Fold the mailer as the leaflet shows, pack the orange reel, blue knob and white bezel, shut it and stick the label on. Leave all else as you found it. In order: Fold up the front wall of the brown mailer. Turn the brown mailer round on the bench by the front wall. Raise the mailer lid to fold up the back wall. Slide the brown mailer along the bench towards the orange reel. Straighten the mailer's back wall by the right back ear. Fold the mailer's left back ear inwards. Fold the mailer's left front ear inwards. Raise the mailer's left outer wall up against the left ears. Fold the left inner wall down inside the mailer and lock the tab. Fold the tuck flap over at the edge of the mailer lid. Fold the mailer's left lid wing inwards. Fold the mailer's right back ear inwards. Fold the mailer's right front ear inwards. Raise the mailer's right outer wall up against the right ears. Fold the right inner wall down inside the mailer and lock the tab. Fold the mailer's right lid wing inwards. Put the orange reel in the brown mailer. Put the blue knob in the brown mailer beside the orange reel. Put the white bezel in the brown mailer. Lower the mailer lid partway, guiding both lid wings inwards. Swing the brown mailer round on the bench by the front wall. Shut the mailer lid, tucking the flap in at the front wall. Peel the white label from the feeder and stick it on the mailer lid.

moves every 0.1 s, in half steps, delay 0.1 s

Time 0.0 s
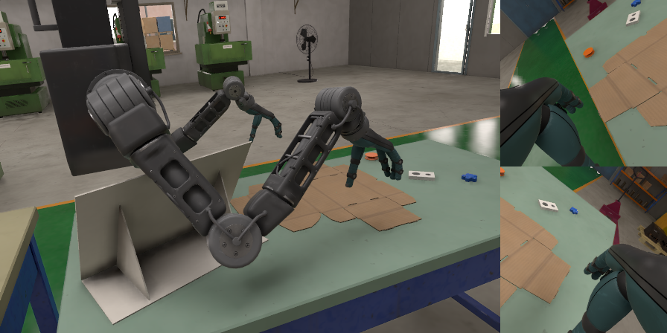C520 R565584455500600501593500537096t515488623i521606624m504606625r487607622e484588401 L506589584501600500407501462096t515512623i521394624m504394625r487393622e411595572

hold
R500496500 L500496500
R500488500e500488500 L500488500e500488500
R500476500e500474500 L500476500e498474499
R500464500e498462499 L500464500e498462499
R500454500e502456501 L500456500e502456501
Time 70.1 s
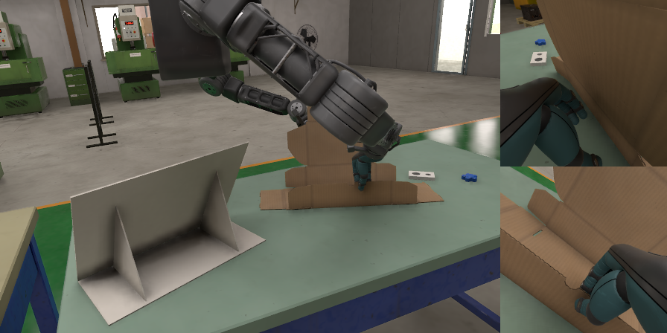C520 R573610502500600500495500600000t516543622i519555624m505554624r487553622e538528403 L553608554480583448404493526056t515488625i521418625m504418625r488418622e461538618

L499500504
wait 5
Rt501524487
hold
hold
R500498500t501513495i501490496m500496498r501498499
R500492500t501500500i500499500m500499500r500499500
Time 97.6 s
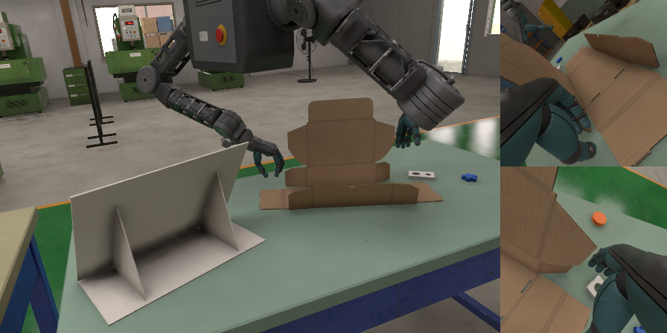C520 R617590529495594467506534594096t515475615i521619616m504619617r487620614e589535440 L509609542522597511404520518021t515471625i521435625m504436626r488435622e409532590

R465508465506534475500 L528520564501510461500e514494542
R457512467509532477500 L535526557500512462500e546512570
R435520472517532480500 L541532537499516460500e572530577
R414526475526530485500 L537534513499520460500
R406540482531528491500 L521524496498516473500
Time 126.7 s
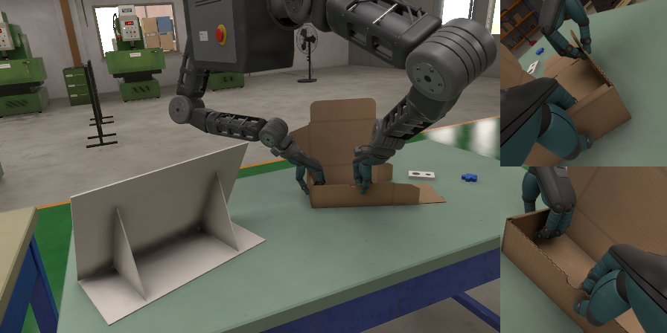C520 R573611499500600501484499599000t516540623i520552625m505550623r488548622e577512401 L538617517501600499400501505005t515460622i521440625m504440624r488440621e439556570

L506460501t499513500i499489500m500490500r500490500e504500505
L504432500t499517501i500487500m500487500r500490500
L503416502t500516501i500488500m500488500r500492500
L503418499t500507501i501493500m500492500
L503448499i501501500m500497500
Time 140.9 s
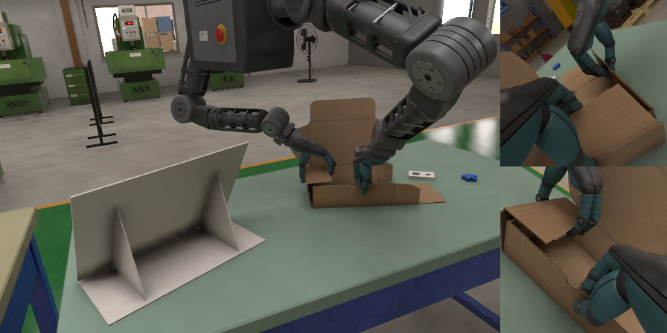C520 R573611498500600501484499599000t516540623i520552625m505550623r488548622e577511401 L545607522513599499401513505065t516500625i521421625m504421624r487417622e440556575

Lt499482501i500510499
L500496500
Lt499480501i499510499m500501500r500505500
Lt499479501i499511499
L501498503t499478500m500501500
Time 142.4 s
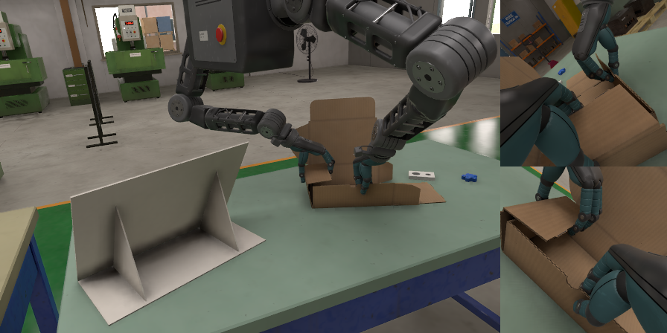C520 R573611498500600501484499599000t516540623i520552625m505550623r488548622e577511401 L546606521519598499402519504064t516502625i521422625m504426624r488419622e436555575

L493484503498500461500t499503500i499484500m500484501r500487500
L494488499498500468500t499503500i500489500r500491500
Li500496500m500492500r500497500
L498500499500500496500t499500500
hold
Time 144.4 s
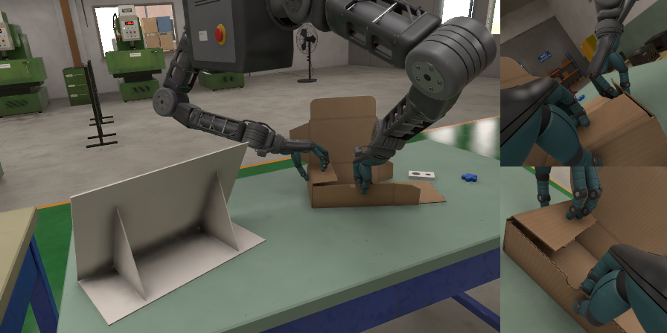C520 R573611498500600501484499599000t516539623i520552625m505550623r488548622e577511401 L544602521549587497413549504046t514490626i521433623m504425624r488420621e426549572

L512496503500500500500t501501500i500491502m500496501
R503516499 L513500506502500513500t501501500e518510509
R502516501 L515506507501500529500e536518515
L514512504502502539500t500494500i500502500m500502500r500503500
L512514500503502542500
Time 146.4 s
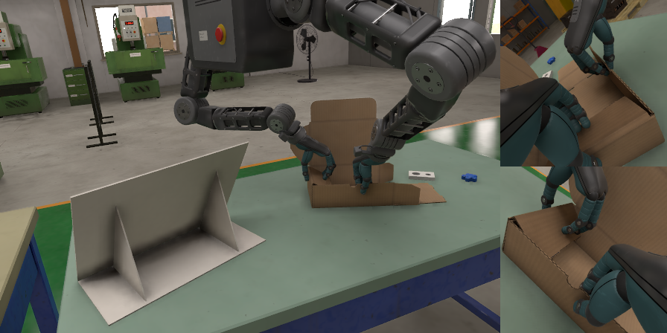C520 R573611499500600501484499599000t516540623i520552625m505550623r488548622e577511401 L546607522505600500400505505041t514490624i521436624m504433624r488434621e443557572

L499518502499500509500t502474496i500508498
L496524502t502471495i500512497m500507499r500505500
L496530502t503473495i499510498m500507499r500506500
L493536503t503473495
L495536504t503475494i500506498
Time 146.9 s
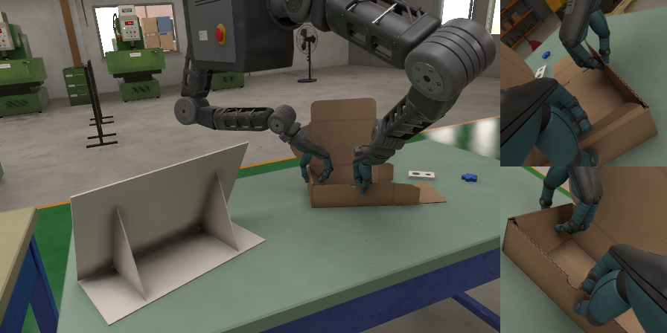C520 R573611499500600501484499599000t516540623i520552625m505550623r488548622e577511401 L544610522499600499400500506025t514481623i521444622m505439623r488437621e443557572

L495532504501500498500t504477495m500502500
L497530505t504478495i500503499
L497530505t504475494i500505499m500504500r500501501
L495524504t504475493i499508499m500506499r500506501
L495522504t504476493i499508498m500506499
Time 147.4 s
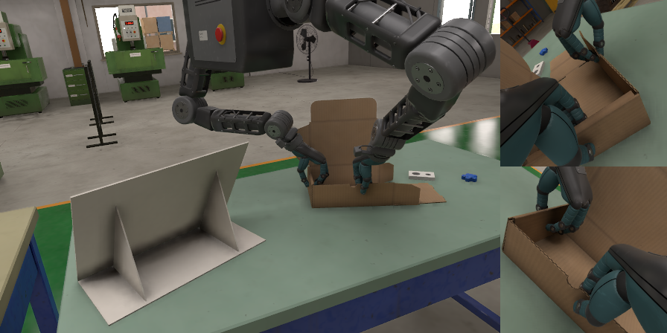C520 R573611499500600501484499599000t516540623i520552625m505550623r488548622e577511401 L542613522500600499400500506010t514471621i521449620m505444622r488440621e441557573

L495522504t504477492m500504499
L493522503i500508496
L492522505
L490522505t504479493
L490524505i500510496
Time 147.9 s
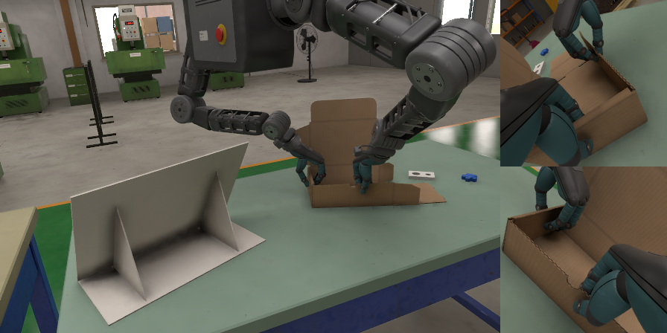C520 R573611499500600501484499599000t516540623i520552625m505550623r488548622e577511401 L541613522501600499400501506004t514466620i520448622m504447622r488445622e439556573

L488524504
L488524504
L488524504r500502498
L488524504
Lr500504498
hold
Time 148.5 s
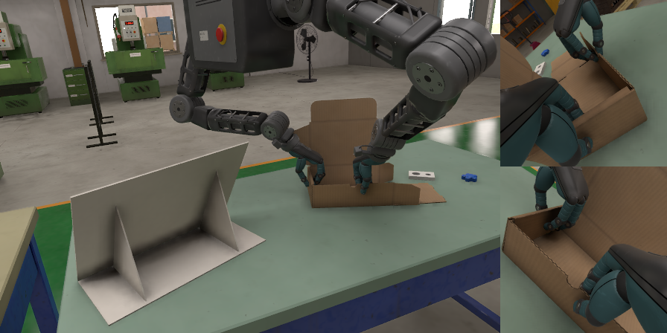C520 R573611499500600501484499599000t516540623i520552625m505550623r488548622e577512401 L540613522502600499400502506004t514464620i520446623m504446623r487445621e438556573

L488524504
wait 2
Rt502520491i500487494m500496498 L491520504
R500510496t500505499i500497499m500499500 L495518504
R500478496t500498500i500501500m500501500r500502500 L495518504t504477491i500517494m500510497r501505498
R500446496t500496500i500503500m500503500r500504500
R501450498t500493500i499507499m500508500r500510500
R504476500t499492501i500509499m500510500r500512500
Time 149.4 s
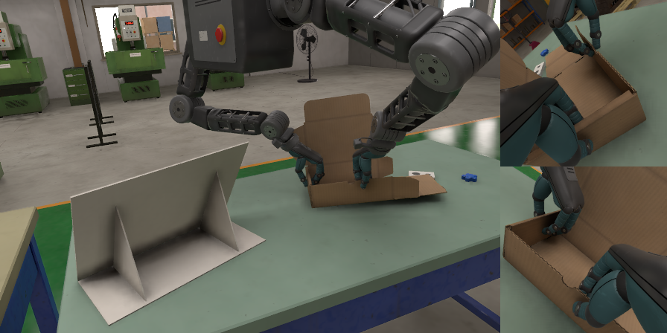C520 R573604498500600500484500599004t517537623i520557626m505554624r488551622e578508400 L540613522501600499400501506004t513467622i517449623m504448623r488448621e439556573

Ri501509499m500510500
Ri501504500m499505501r500507500
Rt499498501
Ri501499501
R498502503
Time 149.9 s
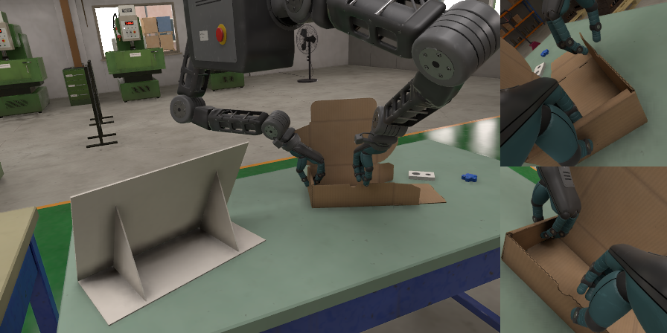C520 R574603498500600500484500599020t516530624i520566625m504564625r488564622e578506399 L541613522501600499400501506003t513466621i517448624m503448624r488447621e439556573

hold
R496502502i500499500
hold
hold
hold
R474490508496478500500t500505500i500494500m500495500r500494500
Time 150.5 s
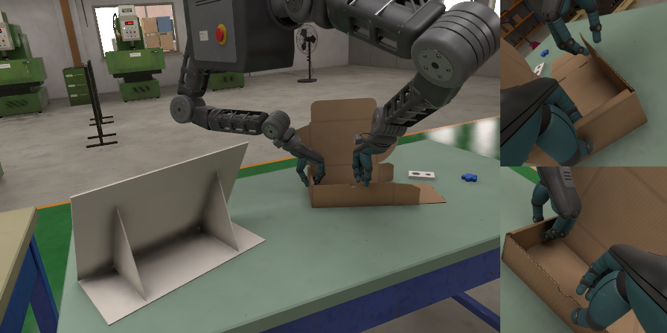C520 R573603498500600500484500599020t515529624i521564626m504564625r487564622e578506399 L541613522501600499400501506003t513466621i517448624m503448624r488447621e439556573

R449478514494456499500
R440476517494446499500t500505500i500493500m500495500r500494500
R441480513496448500500t500505500i500493500m500495500r500494500
R443484512497448501500t500505500i500493500m500495500r500494500
R447488510497448501500t500505500i500494499m500495500r500494500
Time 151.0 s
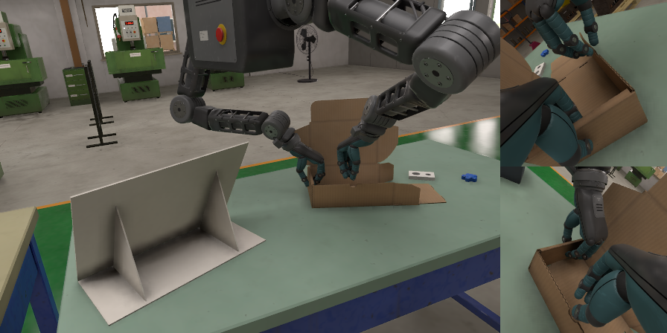C520 R562598501502600496452504587008t515535625i521556626m504558625r487557622e580510402 L541613522501600499400501506003t513466621i517448624m503448624r488447621e439556573

R450494512499446502500t500505500m500495500
R452498510500446504500t500505500m500496500
R454502509501448506500t501508497i499495498m500497499
R457504509504448505500t502520491i499488495m501495497
R458506507506448506500t503523490i499485494m501494497
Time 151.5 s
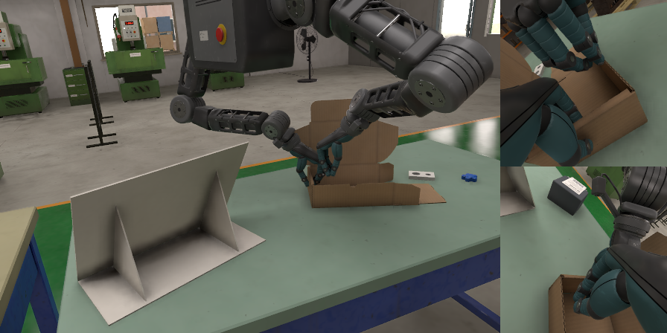C520 R549597503502600498416503555000t515541625i521552626m504551625r487551622e582520410 L541613522501600499400501506003t513466621i517448624m503448624r488447621e439556573

R460508508506448509500t502512495i499491496m500497498
R461510506508450510500t500502499i498497499m499500500
R464510506510454511500t500499500i497499500
R477506502507470507500t501500500m500500501
Rm501500500
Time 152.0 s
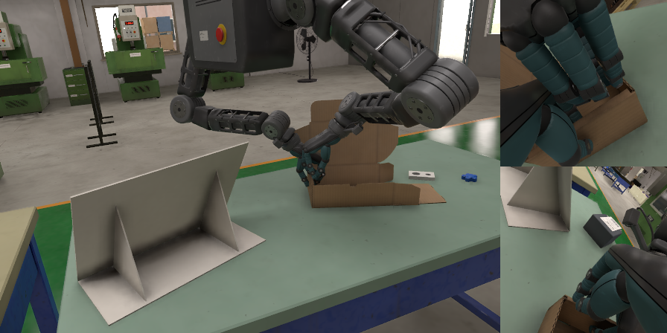C520 R539599505495600505401494511000t514543623i522551626m503550625r487551622e583529420 L541613522501600499400501506003t513466621i517448624m503448624r488447621e439556573

hold
hold
L493516507t505477492i503514494m501507497
Rt501501499i500498499 L493512507t504482495i503511496m501505498r500502499
L494510506t503486496i500509496m501504498
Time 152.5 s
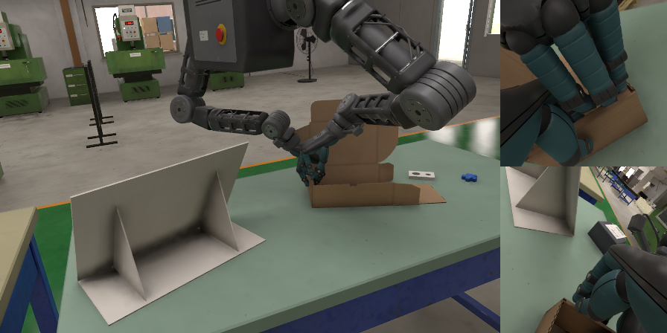C520 R538599505494600506400493506000t514542624i522551626m504551625r487551622e583529421 L541613522501600499400501506004t515466622i523448624m504448624r488447621e439556573

Lt501488497r500501500
Lt501490497i498508497m500504498
Rt501503499i500501500 Lt501492497i500507497m500503498
R499502502 Lt501493498i500506498r500502499
R496506502i500502500
R493512500500498500500 Lt501494499m500503499
R494516501
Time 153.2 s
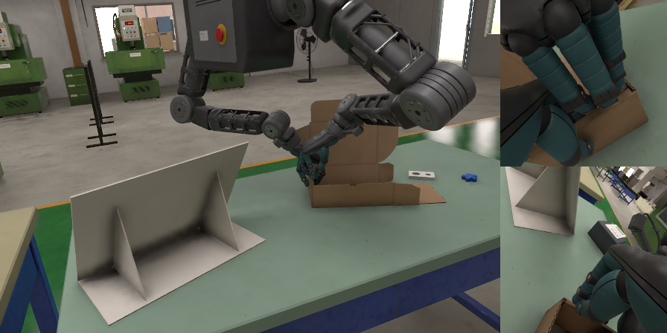C520 R538599505494600506400493506000t513541623i522548625m504551625r487551622e583530421 L541613522501600499400501506005t514467622i520448624m504447624r487447621e439556573

R499518502t501502499
R502518501 Li500505498
R503518499i501501500r500498500 Lm501502499
R508524498t502506498i500498499m500499500r500496500
R511530497t502507498
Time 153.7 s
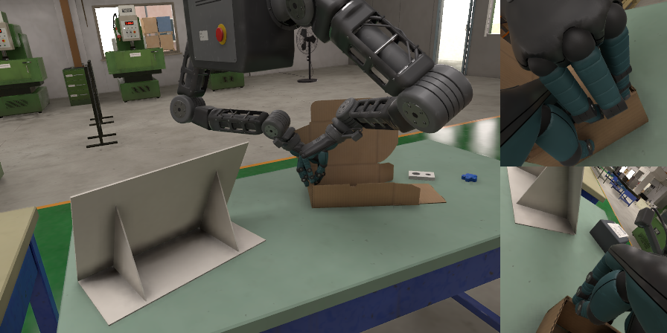C520 R537602506493600506400493505000t513540623i521548625m504550624r487551622e582531422 L541613522501600499400501506005t514467622i520448624m504447625r487447621e439556573

R513536498
R515538498m500500502
R515538498i499499499
hold
Rt503509499i499498499
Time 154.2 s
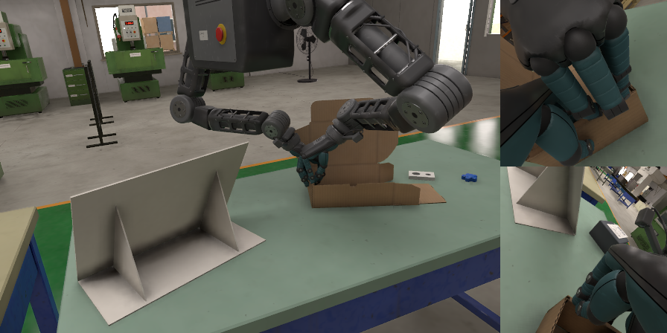C520 R537603506492599506400491505000t513539623i521546624m504550622r487547622e582531422 L541613522501600499400501506005t514467622i520447624m505446625r487446621e439556573

hold
Lt501496499i500505498
L495504504t500499500i500502500m500501500r500501500
R513536498 L495498504t500501500i500499500m500499500r500499500
R510524499 L495494504t500503500i500497500m500497500r500497500
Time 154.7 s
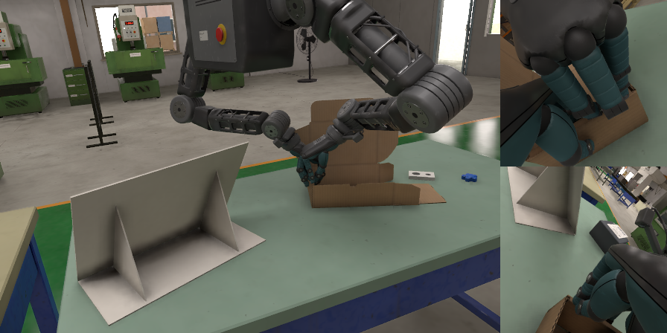C520 R537603506492599506400491505000t512540624i521547624m504550622r487547622e582531421 L541613522501600499400501506006t514467622i521447625m505446625r487446622e439556573

R504510500 L498492503t500505500i500495499m500495499r500496500
R500494500 Lt500513501i500485500m500485500r499481499
R504480498498500499500 Lt501509502i500481500m500484500r501483499
R526464488i500496499m500498500 Li500486500m500489500
R548458480t503506498i500501500m500499500r500504500 Li500493500m499493500r501497500
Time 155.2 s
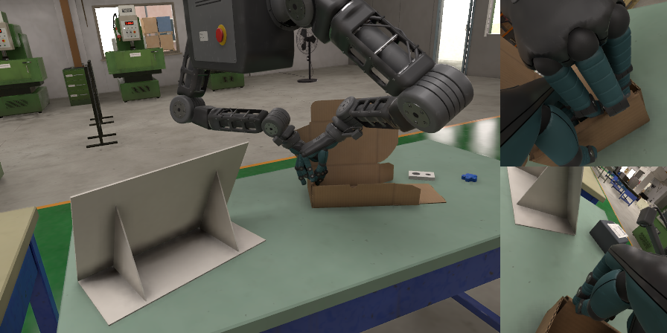C520 R537601505493600506400493505000t512541624i521547624m504551625r487547622e583530421 L540611523500600500400500506032t514478623i521431625m505431625r487430621e439556573

R540472485t503507498 Li500500501m499495500
R515490495t503510497i499497498m500498499 Li500502500
R499500502t503512496i499494497m500497498
Rt503513495i499493497m500496498 Li500503500m500502500
Rt503509497i499494498m500497499 Lm500503500
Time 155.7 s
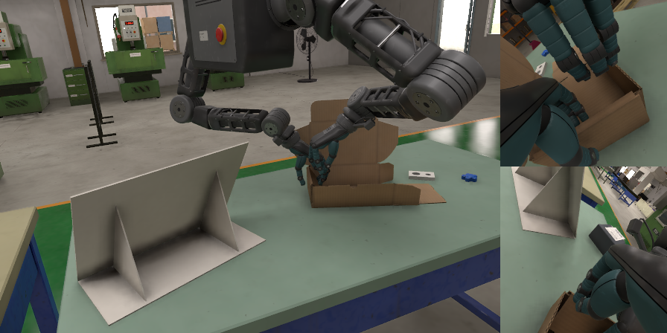C520 R544595503493600505400493505000t513543624i521550625m504551625r487551622e585525418 L540611523500600500400500506040t515479624i521425625m504424625r488427621e439556573

Rt502503500i500498500m500499500 Li500503500m500503500
R498502499t502502499 L497502501i500503500
R499502497t502502499i500498499 L497504501
Rt502501499i500499499 Lm500502500
Rt502503499i500499499 L498502499m500501500
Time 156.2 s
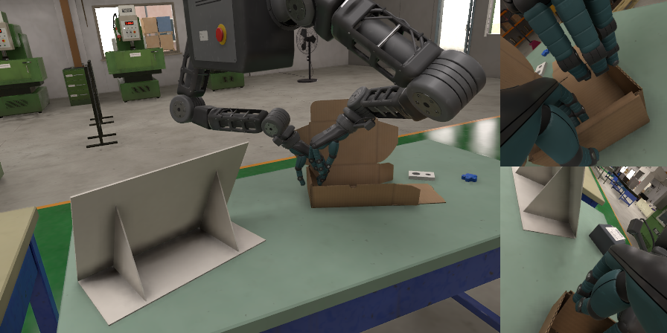C520 R544595502493600505400493505000t513542624i521550626m504551625r487551622e585525417 L540611523500600500400500506038t515479624i521427626m504426625r488427621e439556573

Ri500498499 Li500502499
hold
L497504501t500495500m500505500r500504500
L499506502500502500500i500500501
L499510502t500495500i500499500m500499500r500505500
L497510501t500496500i500499500r500504500
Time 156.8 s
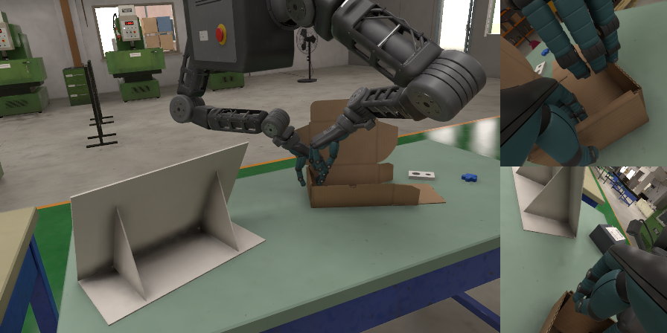C520 R544595502493600505400493505000t513542624i522551625m504551625r487551622e585524417 L540612523500600500400500506032t515476624i521428625m504429625r488430621e439556574

L496510502t500496500r500504500e503502507
L496508502t500496500r500499500
L497504501t500496500
L496502500t500496500
Lt500496500
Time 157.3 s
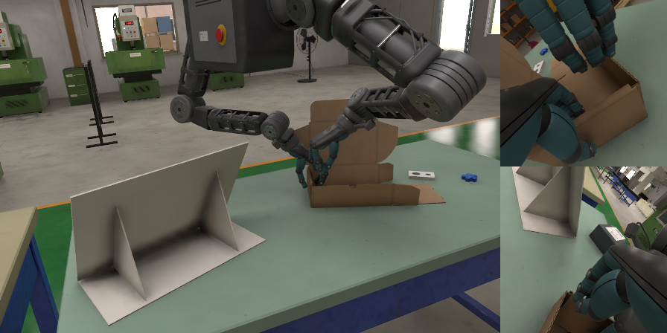C520 R544595502493600505400493505000t513542624i522551625m504551625r487551622e585525417 L540614523500600500400500507028t515470624i521427625m504427625r488432621e439556575

Lt500496500
Lt499496500
Lt499496500
Lt499500500r500499500
Lt500497499i500502500m500501500r499500500
Lt501493497i500505499m500503499r500501500
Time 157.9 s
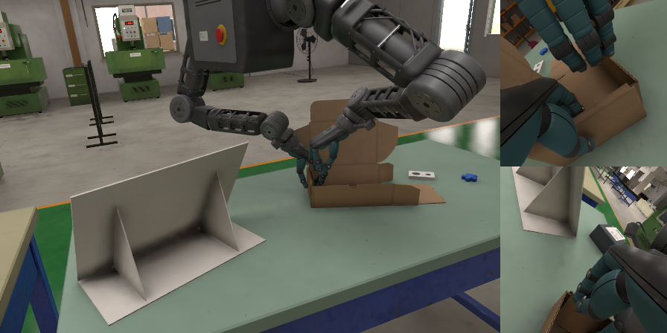C520 R544595502493600505400493505000t513542624i522551625m504551625r487551622e585525417 L539614523500600500400500507023t515464625i521427625m504427625r488430621e439556575

Lt501492497r500501500
Lt501492497i500505499
Rt502504499 Lt500495498r500501500
hold
hold
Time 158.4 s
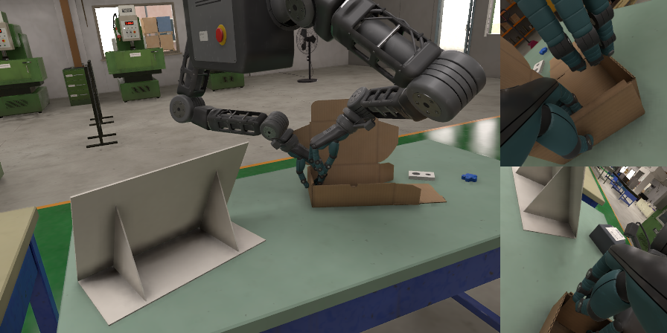C520 R544595502493600505400493505000t513542624i522551625m504551625r487551622e585525417 L539614523500600500400500506016t515460623i521430625m504429624r488431621e439556575

hold
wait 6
Rt501503499 L503498499
hold
hold
hold
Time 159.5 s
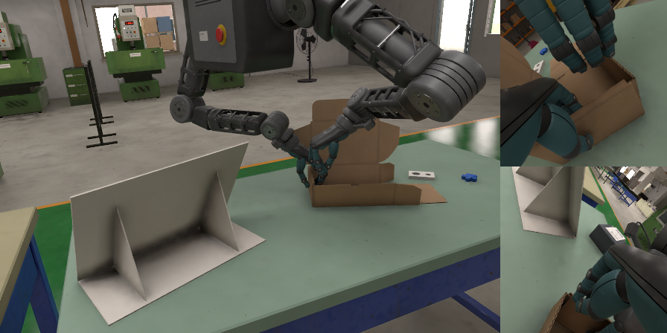C520 R544595502493600505400493505000t513542624i522551625m504551625r487551622e585525417 L539614523500600500400500506015t515460623i521431625m504429624r488431621e439556575

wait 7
Lt500498499
hold
hold
Lt500497500
hold
hold
Li500503499m500501500
L500500500
hold
hold
R491506506496500488500
R482510510493500477500
R474512515491500473500
R477512514491502473500
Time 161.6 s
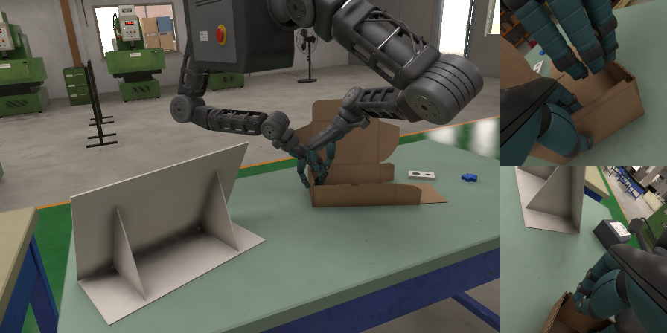C520 R543596503501600503400501505000t513542624i522551625m504551625r487551622e585527420 L539614523500600500400500506015t515460623i521431624m504430624r488431621e439556575

R477512514492502471500 Li500504500
R478512512491500473500
R486508508494500482500
Lt500497499m500501500
hold
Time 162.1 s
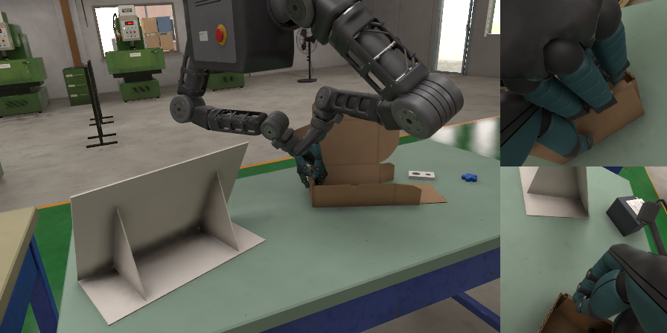C520 R538599507524597495403524505000t513542624i522551625m504551625r487551622e582536428 L539614523500600500400500506014t515460623i521431625m504430624r488431621e439556574

hold
Lt500496499
hold
R501498498
L500500500i500504499m500501500
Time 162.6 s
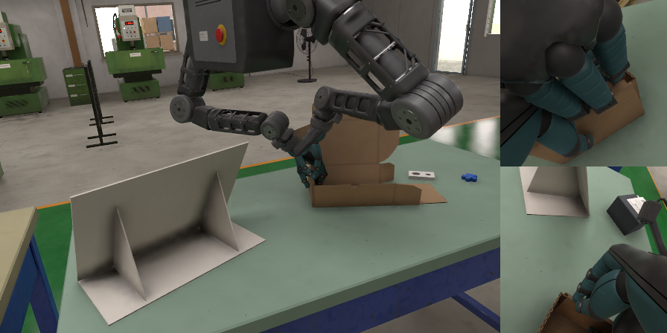C520 R538599506524597495403524505000t513542624i522551625m504551625r487551622e582536428 L539614523500600500400500506014t515460623i521432625m504431624r488431621e439556575

hold
hold
hold
L500502500t500491497i499507498m500502500r500501500
L500506500500498500500t501487495i499510497m500504499r500502500
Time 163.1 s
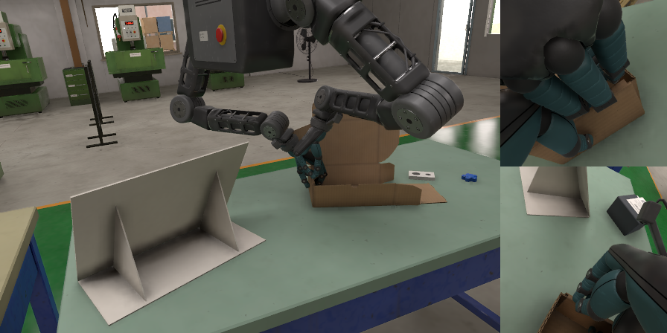C520 R538599506524597495403524505000t513542624i522551625m504551625r487551622e582536428 L539614523500600500400500506013t515459623i521432625m504431624r488431621e439556575

L500508500t501487495
L500506500i500509497r500502500
L500504500t501492497r500502500
L498506499i500508498
L498508499m501502500r500502500
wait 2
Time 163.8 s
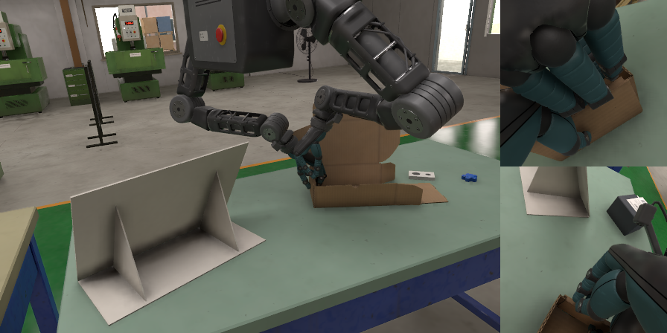C520 R538599506524597495403524505000t513542624i522551625m504551625r487551622e582535428 L539615523501600500400501505005t515455622i521436624m504435624r488435621e438556574

R507502500 Lm500502499r500502499
R514504499500498500500
R513506498 Li500508498
R506508499
R501508498
R500508500
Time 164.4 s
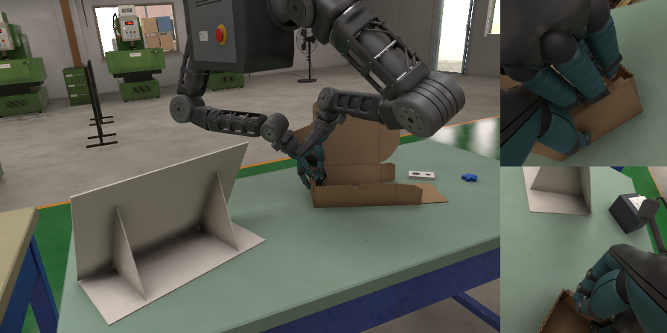C520 R540600506524597495403524504000t513542624i522551625m504551625r487551622e583535428 L539615523501600500400501505005t515455622i521436624m504435624r487435621e438556574

R500510500 L498510499
R503514499 L496512500
R503516499 L496514500
R506520499t502504499 L494518499
R504522498m500501501 L493522500
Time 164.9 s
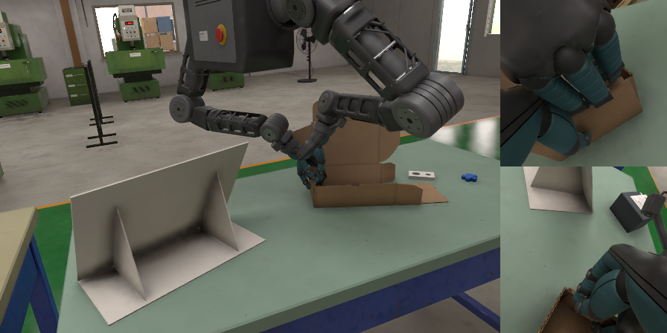C520 R541602506524597496403524504000t513542624i522550625m504549624r487551622e582535428 L539615523501600499400501505005t515455622i521436624m504435623r487435621e438556574

R507526497r500501500 L491524499
R507526497 L490524501t503488495i499506498r500501500
R507526497t501506498i500502501 L490526501
Rt501506498m499505503
Rt501506498
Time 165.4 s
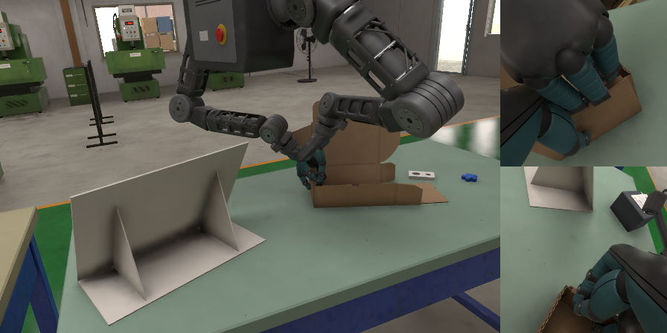C520 R541604507523597497403523504000t514539625i521547624m505545622r488548620e582535428 L539616523502600499400502505005t515454621i521435624m504434624r487434621e438555574

hold
Rt501506498i501503501
hold
R502526497 L490528501
R500528496t501506498m499507504 L488534500
R499530497t501506498i501504501 L487536502
R498532496 L487538502
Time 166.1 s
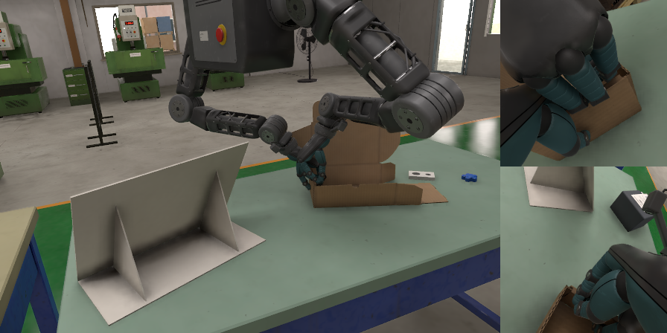C520 R541604507523597497403523504000t514538624i521546623m504543621r488547619e582535428 L539616523502600499400503506004t514453621i520435624m504434623r487434621e438555574

Rt500506498i501506502 L487538502
hold
R500530496
hold
Rt500506498m498510505
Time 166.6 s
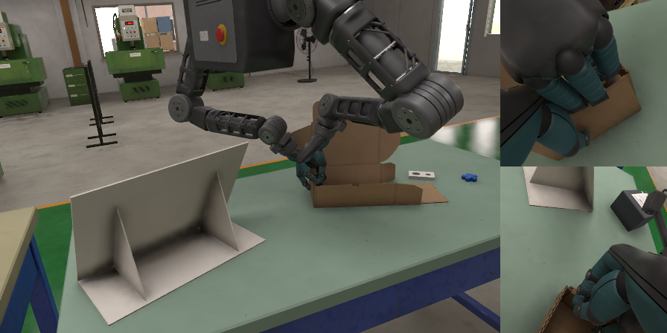C520 R540604507523597497403523504000t514536624i521544622m505542620r489545618e582536428 L539617523503600499400503505004t514453620i520435624m504434623r487434621e437555574

Ri501507503 Lt502492498i500505499m500502500r500501500
Ri502508503 L494526501t501497499i500502500m500501500
Rt500506498m498510506 L504516500t500501500i500499500m500499500r500499500
L511506502t500503500i500497500m500497500r500497500
R500526496t500506498 L513492501t500504500i500495500m500494500r500494500
R502512497 L511488502t501517502i500493501m500494501r500494500
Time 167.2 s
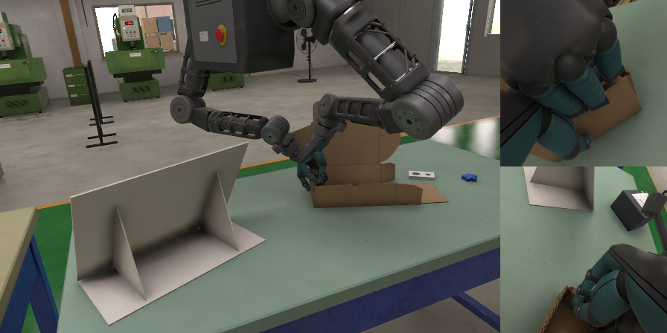C520 R540604507523597498403524504000t514536624i521544622m505542619r489545618e582536428 L540617522501600500400501506012t514459621i520433624m504432623r487432621e439556574

R502496497t499505498i502509503 L506490501t501520502i500497501m500497501
R499484497 L502492501t502520502m500499502
R496474500 Lt501508501i501500501m500500501
R496470500t501507498i499497499m500501500 Lt500501501
R500474500t503520492i498488495m501495497
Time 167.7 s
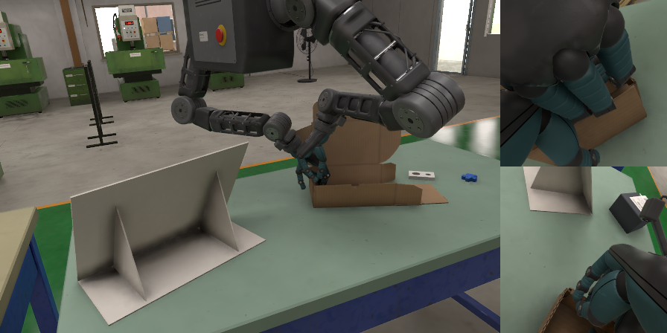C520 R540600506524597496403524504000t513541622i523553625m503552625r488551621e583535428 L541615523500600500400500506039t515481624i521428625m504427625r487427621e440557573

R500486500t501495502i499501501m501500500
R500496500t500493503 Lt500499500
Rt500494503
Rt500499501i499500500
Rt501502500
Rt501503499i499497499m500499500
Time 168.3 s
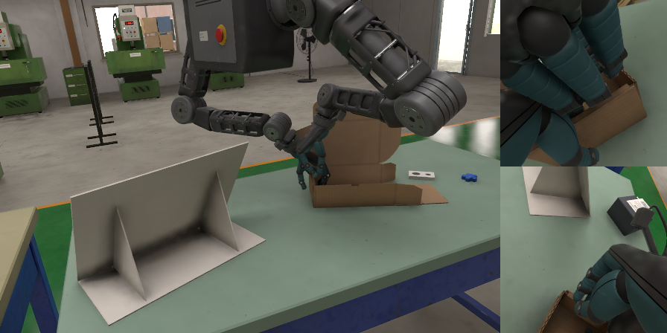C520 R540597506524597495403524504000t513539624i522553626m504552625r488551621e583534428 L541615523500600500400500506037t515479625i521428626m504428625r487427621e440557573

Rt503516494i499490496m500495498 L500504500
R501502503t504527486i498484492m501492496
Rt504526486i498484492m501492496
R500502500t503516492i498490495m501495497
Rt502506497i498495498m500498499
Rt501497501i499500500m500501500
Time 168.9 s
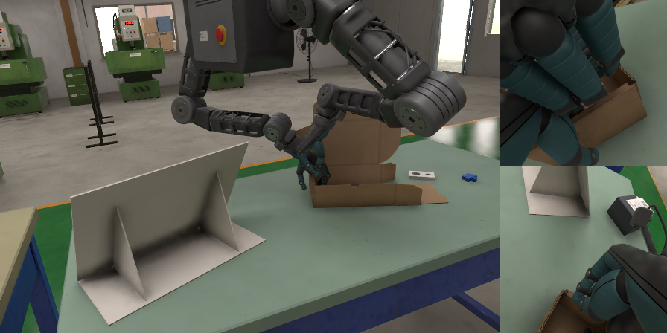C520 R540597506524597495403524504000t514547621i522550625m504550624r488551621e583535428 L541615523500600500400500506037t515479625i521428626m504428625r487427621e440557573

R516496493499512497500t500491502i501506502m500507502r499506502 L499492502
R546486479500534493500t498468505i502530504m498533504r498532504 L499472502500502500500
R568478466499550490500t500442498i502557497m500559497r498555498 L501450498
R572478467499556490500t498441492i500558490m500555492r499559490 L502432497e500498504
R566484477502556489500t501460489i498537488r502538488 L488418500499494497500e487494499
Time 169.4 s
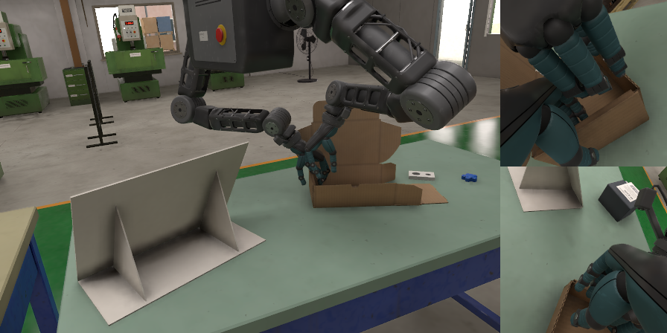C520 R549595502526596490407528524053t512514627i524582629m502583629r486582625e584528420 L541609523500600500400500506037t515479625i521428626m504428625r487427621e440556574

R558490489502556489500t501482492i498516492m501515493 L470410503498484492500
R551494496502556492500 L453410504498474485500
R547498503504556493500t501498499i499502499 L440416506495464478500
R544500508507556493500 L440428510492458474500
R539498512510556495500t501500500i499499500 L444440515489456472500e416440495
